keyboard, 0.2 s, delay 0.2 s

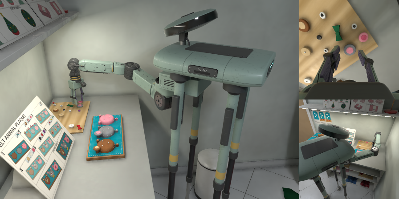R -467 693 1452, 0 100 0, 57 0 82, 53. Base. Camera 752, 0 43 90, 100 -1 0

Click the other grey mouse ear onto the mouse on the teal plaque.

> d1 f5
